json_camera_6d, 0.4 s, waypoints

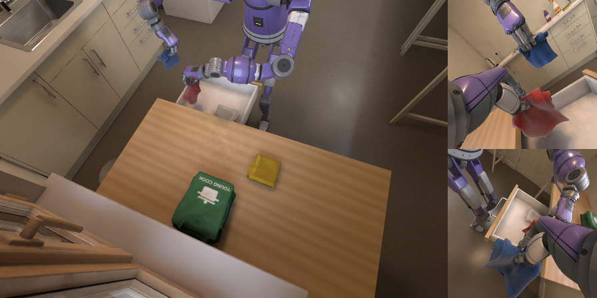R -272 -519 1212, -14 31 94, 84 54 -5, 7, tips 14 28 125, 21 51 126, 3 50 127, -12 48 122. L -170 -350 1196, -24 35 91, 90 44 7, 3, tips 17 -36 124, 21 -55 126, 7 -53 126, -13 -48 122. Base. Camera 1816, -8 -44 -90
{"right": {"position": [-0.272, -0.519, 1.212], "rotation": [0.520, -0.784, 0.339, 0.842, 0.537, -0.050], "gripper": 0.007, "thumb": [0.014, 0.028, 0.125], "index": [0.021, 0.051, 0.126], "middle": [0.003, 0.050, 0.127], "ring": [-0.012, 0.048, 0.122]}, "left": {"position": [-0.170, -0.350, 1.196], "rotation": [0.370, -0.829, 0.420, 0.897, 0.436, 0.070], "gripper": 0.003, "thumb": [0.017, -0.036, 0.124], "index": [0.021, -0.055, 0.126], "middle": [0.007, -0.053, 0.126], "ring": [-0.013, -0.048, 0.122]}, "base": [0.000, 0.000, 0.000]}

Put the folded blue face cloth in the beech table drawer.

{"right": {"position": [-0.270, -0.528, 1.216], "rotation": [0.521, -0.785, 0.335, 0.842, 0.537, -0.051], "gripper": 0.000, "thumb": [0.022, 0.080, 0.097], "index": [0.018, 0.022, 0.110], "middle": [0.006, 0.034, 0.117], "ring": [-0.012, 0.048, 0.122]}, "left": {"position": [-0.178, -0.352, 1.205], "rotation": [0.377, -0.824, 0.422, 0.889, 0.450, 0.084], "gripper": 0.000, "thumb": [0.021, -0.080, 0.098], "index": [0.019, -0.026, 0.111], "middle": [0.005, -0.038, 0.117], "ring": [-0.013, -0.047, 0.122]}, "base": [0.000, 0.000, 0.000]}
